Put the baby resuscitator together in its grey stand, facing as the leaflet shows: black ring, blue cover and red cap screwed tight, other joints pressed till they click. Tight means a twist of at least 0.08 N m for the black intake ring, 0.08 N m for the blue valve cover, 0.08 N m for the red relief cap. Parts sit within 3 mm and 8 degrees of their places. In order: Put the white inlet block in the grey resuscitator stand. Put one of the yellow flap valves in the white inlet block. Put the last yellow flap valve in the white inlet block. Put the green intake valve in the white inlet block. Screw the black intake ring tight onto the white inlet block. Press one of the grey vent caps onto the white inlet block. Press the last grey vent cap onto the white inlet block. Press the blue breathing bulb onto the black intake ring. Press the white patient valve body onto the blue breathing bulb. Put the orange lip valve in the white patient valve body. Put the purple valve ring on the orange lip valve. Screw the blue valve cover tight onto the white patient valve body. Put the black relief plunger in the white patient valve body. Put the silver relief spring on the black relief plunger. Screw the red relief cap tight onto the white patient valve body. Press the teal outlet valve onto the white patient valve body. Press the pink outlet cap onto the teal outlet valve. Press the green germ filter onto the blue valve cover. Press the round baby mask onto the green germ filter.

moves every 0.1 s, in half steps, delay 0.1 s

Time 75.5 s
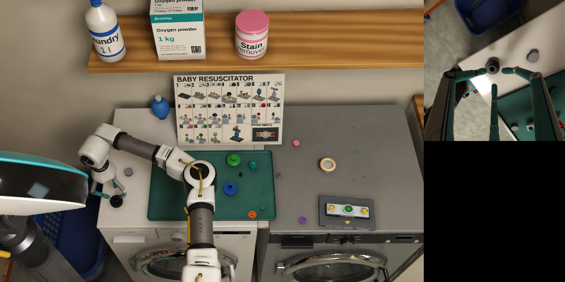C557 R394873439501600499586500550041t500473700i524513700m476514700e478797409

R494524498
R498510498
hold
hold
hold
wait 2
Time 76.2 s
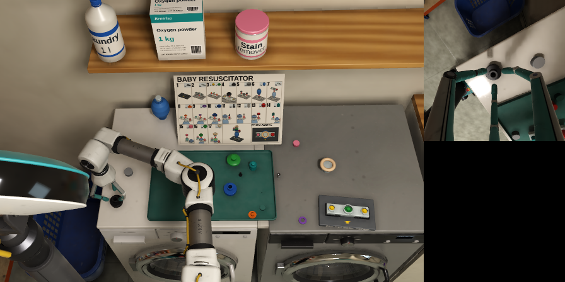C557 R393878440500600500586500551041t500473700i524513700m476514700e476800409

R500500498
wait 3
R500510494
R499520490
R499526490
R498522494
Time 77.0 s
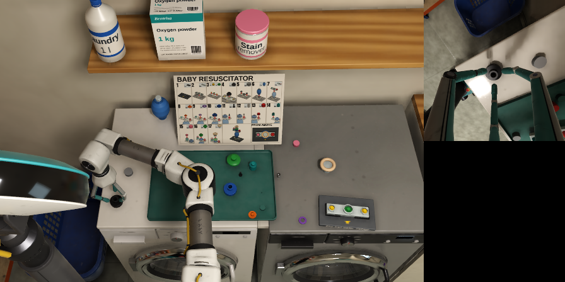C557 R393880439500600500586500551041t500473700i524513700m476514700e477801409

R498514496
R498506498
hold
Rt500504500i496498500m503499500
Rt500506500i494497500m505497500
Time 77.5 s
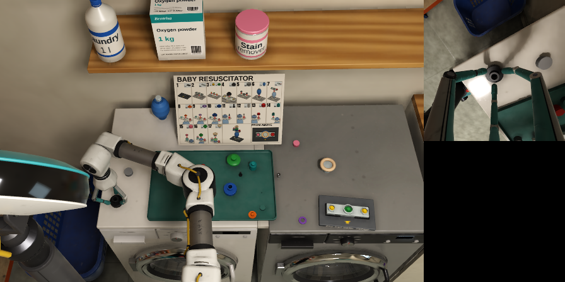C557 R393883439500600500586500551041t500473700i524513700m476514700e477803409

Rt500506500
Rt500506500i495497500m504497500
Rt500506500i495497500m505497500
Rt500506500i495497500
Rt500501500i499499500m501500500
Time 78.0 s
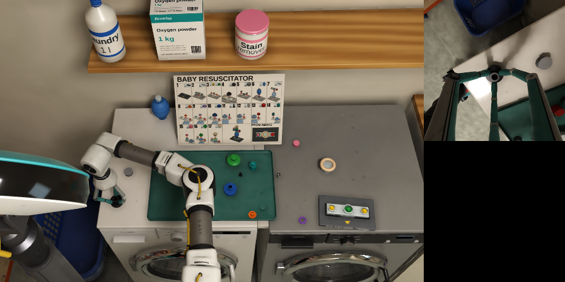C557 R393883439500600500586500551024t500482700i516509700m483510700e477803409

Rt500507497i491495496m508495497
Rt500513495i483490493m516491494
Rt500517493i478487490m522487491
Rt500516494
Rt500515495
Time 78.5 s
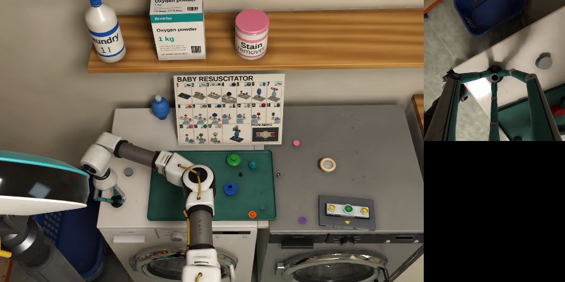C557 R393883439500600500586500551020t500485699i514509699m484509699e477803409

Ri480486491m522488491
hold
hold
R498476498
R502452498
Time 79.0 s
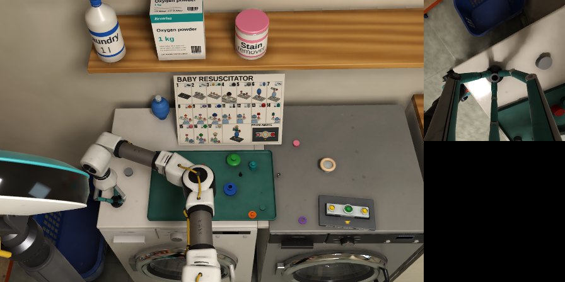C557 R393883439500600500586500551020t500486699i513509699m484509699e477803409

R520426497500502498500
R546418493500504498500
R582434491500510500500
R612460489500514500500
R637482485498518500500
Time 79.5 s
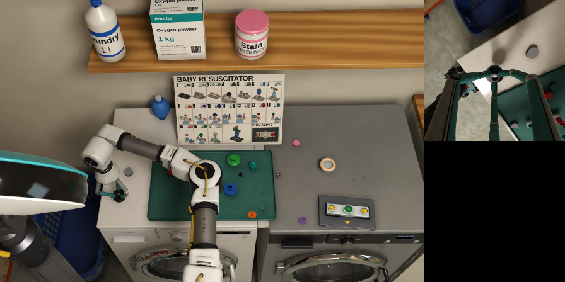C557 R400869438500600500587500549019t500486699i514509699m484509699e485796409

R647490487498518498500
R651492484498518498500m523489491
R651492484500518498500
R651492484500518500500
R651492486498518500500
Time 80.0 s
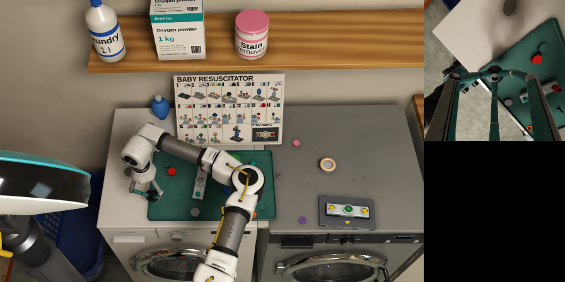C557 R433867435500600500593500536019t500486698i514509699m485509699e515795402

R651492486498520498500
R651492484498520498500
R651492484500518498500
R651492484500518498500
R651492484500518498500e588490404
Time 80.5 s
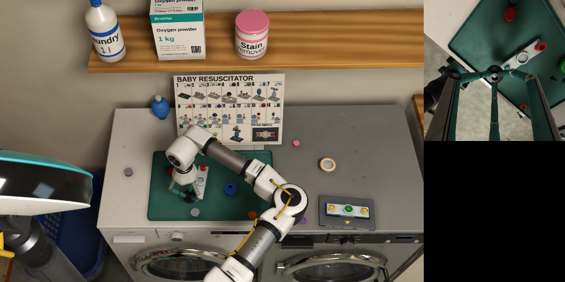C557 R468866432500600500598500522019t500486698i514509699m485509699e542794384

R651492484498520498500e582488401
R651490484498520500500
R651490484498518500500
R653490486500518498500
R653492486500518498500
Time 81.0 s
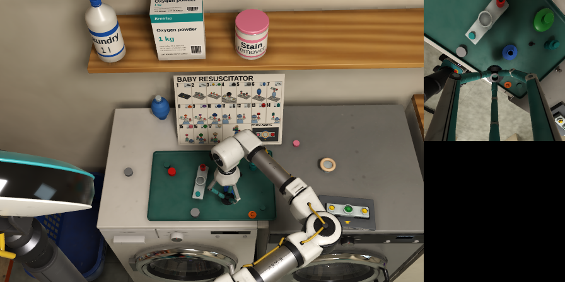C557 R502864429499600499600501508019t500486698i514509699m485509699e560792362

R651492486500520498500
R651490486500520498500
R651490484500518498500
R651490484500518498500
R651490486502518498500
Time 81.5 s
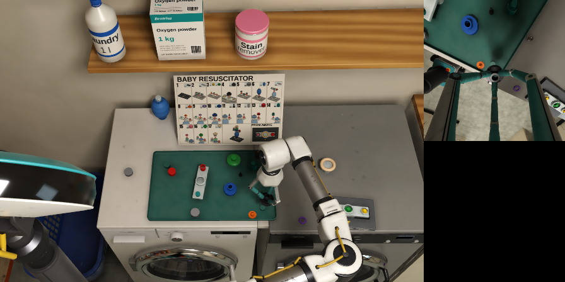C557 R537863426500600499600500493019t500486698i514509699m485509699e569792343

R651490486502520498500t500514496i479487491m522488490
R653492486500520498500
R651492484500520498500
R651492486500518498500e503490492
R649490485500518498500e498492502
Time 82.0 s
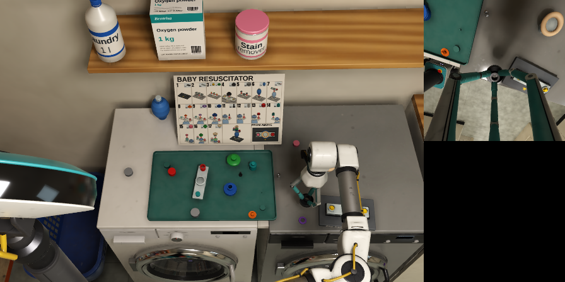C557 R572862423500600499598500478019t500485699i514508699m485508699e572792334

R641490485502516498500
R625498486502516498500
R596522490502512498500
R566542494500508498500
R536548496500504498500
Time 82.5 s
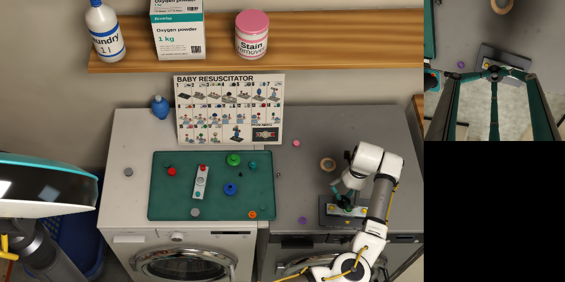C557 R602862420499600500594501466019t500485699i514508699m485508698e571791336

R514538497t500515495i478488491m521490492
R502522496
hold
hold
hold
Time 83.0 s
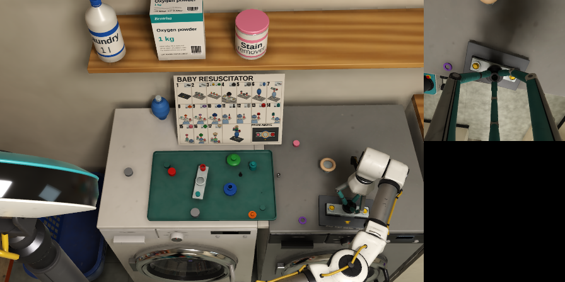C557 R607870420500600499593500464019t500485699i514508699m485509699e571793338

hold
hold
R496494498
hold
hold
hold
R496496498
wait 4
R498502496
R500506496
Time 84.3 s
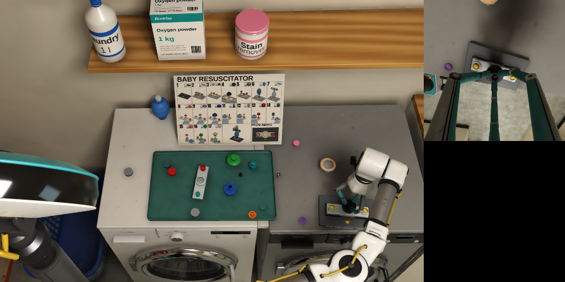C557 R607870420500600500593500464019t500485699i514508699m485509699e571793338

R500510496
R500508496500498500500
R498504496500478500500
R496500498500458500500
R496500498502442500500
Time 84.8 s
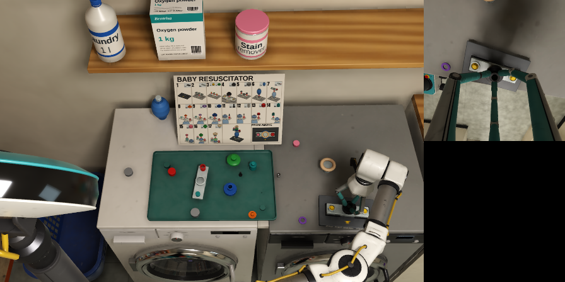C557 R608872420500600499595500468019t500485699i514508699m485509699e571793338

R496498500502436500500
R496498496500436500500
R494498496500436500500
R494498494500436500500
R498498494500436500500
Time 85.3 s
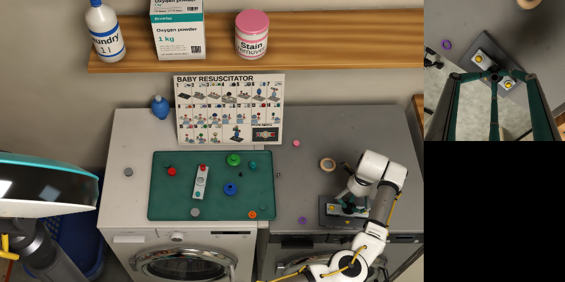C557 R607873420500600500599500514019t500485699i514508699m485509699e571794338

R500496494500436500500
R500498496500436500500
R498498498500436500500
R496498498502440500500
R496498498500458500500
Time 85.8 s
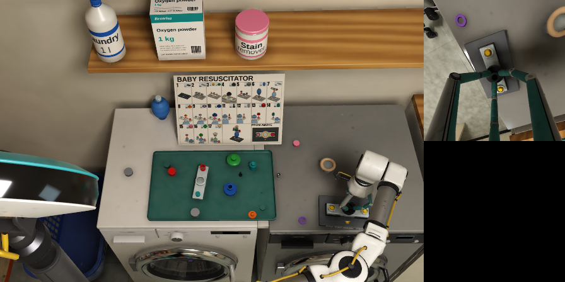C557 R608873419500600499580500560019t500485699i514508699m485509699e571794337

hold
hold
hold
hold
R496498496
R496500496502508498500
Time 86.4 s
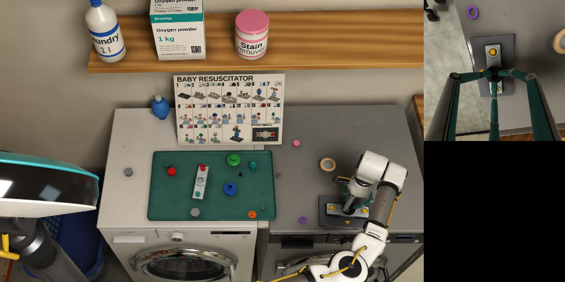C557 R608873419500600499568501574019t500485699i514508699m485509699e571794337

R496500498500550498500
R496500498500596500500e497500510
R498500500500630500500m520488492
R498500500500642500500
R498500500500644500500
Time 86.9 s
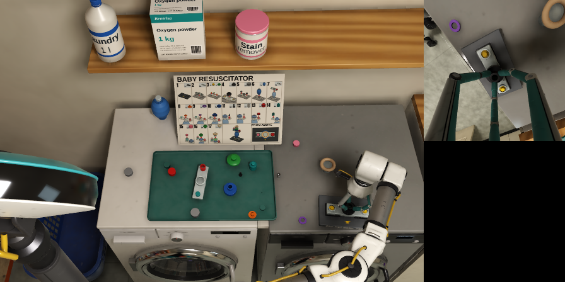C557 R607874420500600500594500535019t500485699i514508699m485509699e571794337

R498500500500644500500
R500498498500644500500
R500498498500646500500
R500498498500646500500
R500498498500646500500e499496512
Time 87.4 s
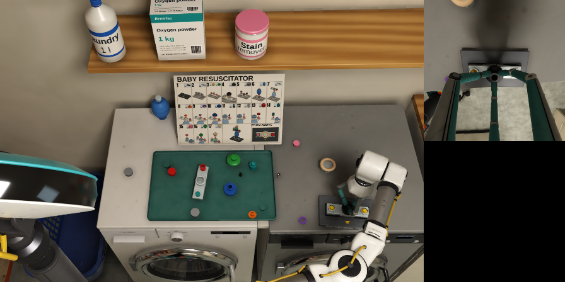C557 R608874420500600500573500431019t500485699i514508699m485508699e570794338

R500498496500644500500
R500498496500644500500
R500498496500644500500
R500498496500644500500
R498498494498646500500
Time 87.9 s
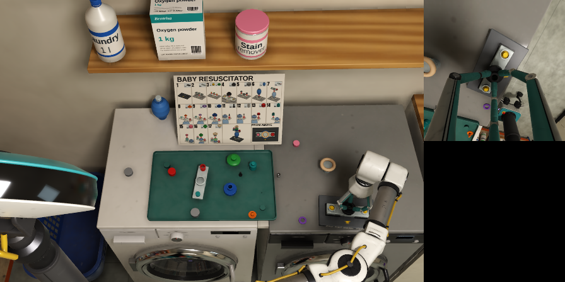C557 R608874420499600500470500405019t500485699i514508699m485508699e571793338

R498498494498646500500i479487491m522489491
R498498494500646500500
R498498494500644500500
R496498494500644500500
R496498494498644500500
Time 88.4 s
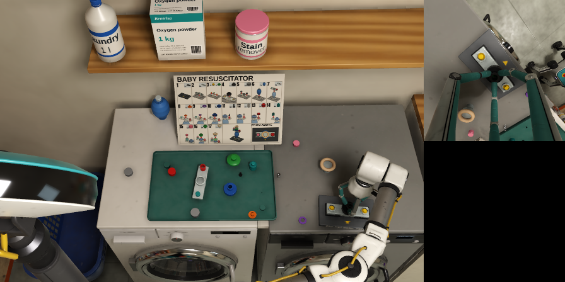C557 R608874419500600501401500485019t500485699i514508699m485509699e571794337

R496498496498644500500
R496498496500644500500e498498506
R496496496500646500500
R494496496500646500500
R494498498500646500500
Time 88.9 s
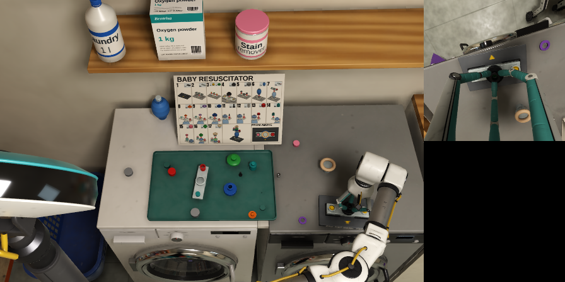C557 R608874419500600500443500582019t500485699i514508699m485509699e571793337

R494496498500636500500
R496496498500594500500
R496496498500548500500
hold
hold
